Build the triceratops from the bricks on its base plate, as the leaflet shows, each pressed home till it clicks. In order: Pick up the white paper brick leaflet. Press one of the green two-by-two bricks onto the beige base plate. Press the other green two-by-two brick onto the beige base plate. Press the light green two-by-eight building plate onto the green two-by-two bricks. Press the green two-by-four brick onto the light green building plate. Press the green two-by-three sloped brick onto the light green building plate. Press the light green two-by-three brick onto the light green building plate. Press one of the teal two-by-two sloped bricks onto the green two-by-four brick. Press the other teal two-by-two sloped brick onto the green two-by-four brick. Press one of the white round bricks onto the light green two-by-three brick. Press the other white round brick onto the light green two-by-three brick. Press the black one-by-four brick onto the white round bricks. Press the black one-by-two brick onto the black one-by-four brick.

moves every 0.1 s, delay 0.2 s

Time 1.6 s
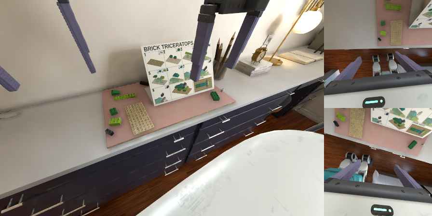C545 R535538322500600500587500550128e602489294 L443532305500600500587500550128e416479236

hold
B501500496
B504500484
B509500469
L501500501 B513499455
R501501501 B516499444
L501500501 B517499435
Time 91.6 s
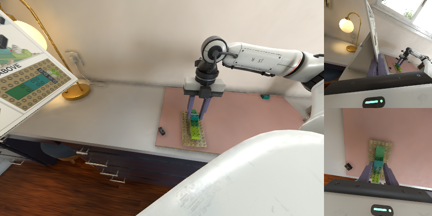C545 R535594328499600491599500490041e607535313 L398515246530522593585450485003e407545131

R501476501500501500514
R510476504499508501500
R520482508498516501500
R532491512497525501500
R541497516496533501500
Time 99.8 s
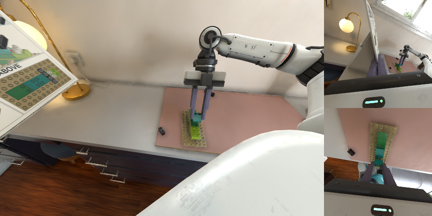C545 R534585320495590456599500490031e603532316 L397515246530522593585450485003e407545131

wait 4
R501502500
R501508500
R501512500
R500511501
R500509502
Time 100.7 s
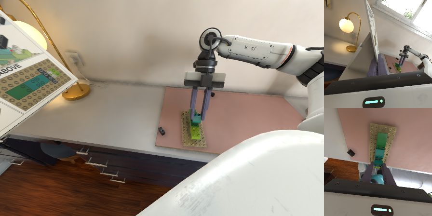C545 R534587320495590456599500489031e604533315 L398515246530522593585450485003e407545131

R500507501
R500505500
R501503500
hold
hold
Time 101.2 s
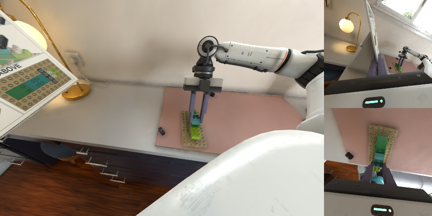C545 R534591321495590456599500489031e604534315 L398515246530522593585450485003e407545131

R500501501
R499501501
R498501500
R499501499
R500502498
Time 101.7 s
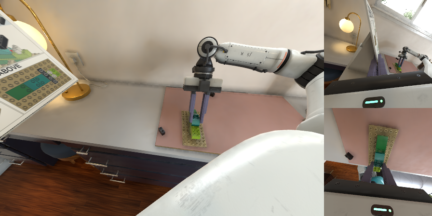C545 R534592321495590456599500489031e604534316 L398515246530522593585450485003e407545132

R502502499
R502503500
R501506500
R500508500
R500510500
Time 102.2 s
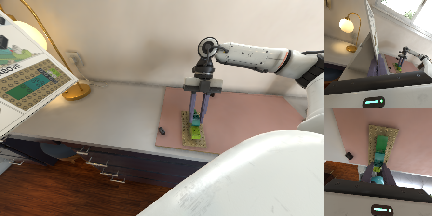C545 R534592321495590456599501489031e604534315 L398515246530522593585450485003e407545132

R500510500
R500511500
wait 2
R501506500
R501501500501499500510
R500500500501499500509
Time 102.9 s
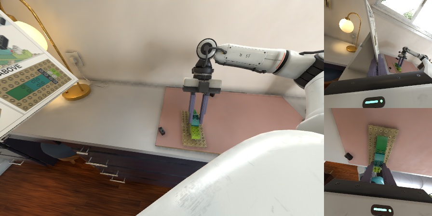C545 R534593321495590456599500489031e604535316 L398515246530522593585450485003e407545132

R500500500500500501500
hold
hold
hold
R500498500
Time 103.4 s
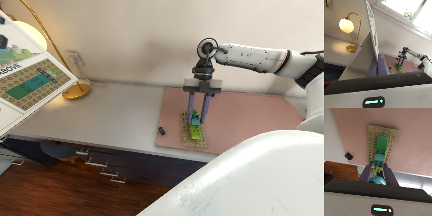C545 R534592321495590456599500489041e604535315 L397515246530522593585450485003e407545131

R500487500
R502477500501501500500
R514477498502504499500
R528483496503509499497
R544491495505514499500
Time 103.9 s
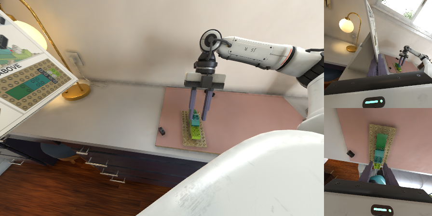C545 R535586321495590457599500488040e604534315 L398515246530522593585450485003e407545131

R556498495507518498500
R561501494508520497500
R562501493507520496500e530519438
R562501493506519496500e522512440
R562502494506519495500e517497438
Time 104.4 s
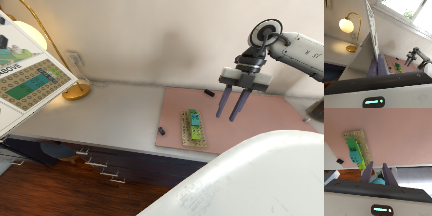C545 R559583318487595470592501461037e623538291 L397515246530522593585450485003e407545131

R564502494506519494500e511481436 Le502500499
R564501494506519493500e505471437
R564500494506520493500e498464441
R564499494506520492500e493466450
R565500493505519492500e492480462
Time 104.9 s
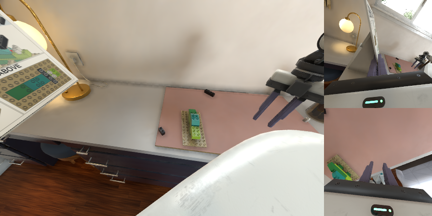C545 R597583314488599489569500428037e631534256 L398515246530522593585450485003e407545131

R565501493504519492500
R565501493504520492500
R564500492504520491500
R565500492503520491500e498505490
R565500492502520491500e501508499
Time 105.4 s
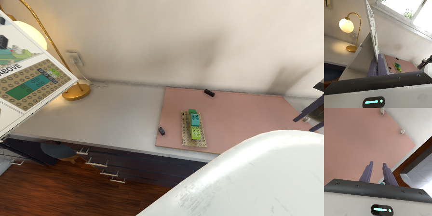C545 R633583309499600500537500407037e627524236 L398515246530522593585450485003e407545131

R562502492501519491500
R557504492501518492500
R542513494500513494500
R526522497500508496500
R512525500
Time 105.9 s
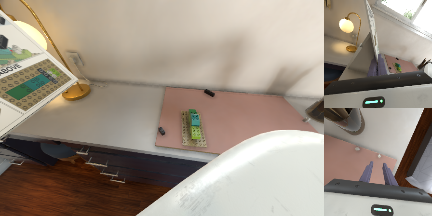C545 R666584304514599500502500400037e627525235 L398515246530522593585450485003e407545131

R504522501500501498500
R500513501
hold
hold
hold
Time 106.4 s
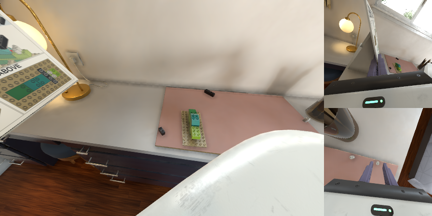C545 R671594304517598499498500400037e628528236 L398515246530522593585450485003e407545131

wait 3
R501512499e501508500
R501524499
R501525500
R500520501500500500463
R500511501
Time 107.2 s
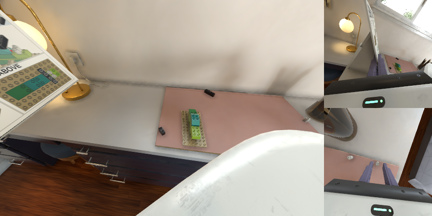C545 R671599304517598499498500400037e628530236 L397515246530522593585450485003e407545131

R500504500
hold
hold
hold
R500498500
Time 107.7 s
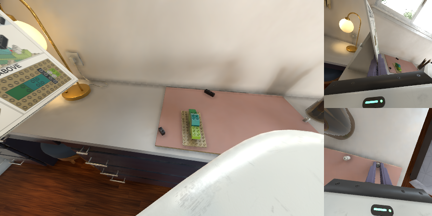C545 R671605304517598499497500400015e628532236 L398515246530522593585450485003e407545131

R500487500
R501476500e499493499
R500469499e499493499
R500467499
R500467500
R496469500
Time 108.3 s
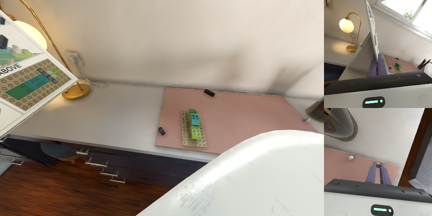C545 R671598304518598499498500400015e628529236 L398515246530522593585450485003e407545131

R480478501
R463487502
R449494503500501500500e496498488
R441499502e497500491
R437501503500501502500e498499494
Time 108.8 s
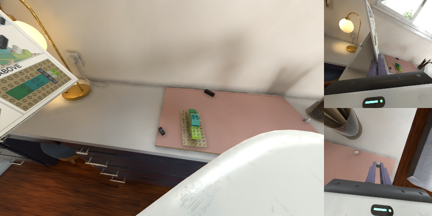C545 R662582304518598499498500400015e626523234 L398515246530522593585450485003e407545131

R437501503500501502500e500499501
R437500503e502499507
R436500503500501501500e504498513
R436501503500502501500
R437501503
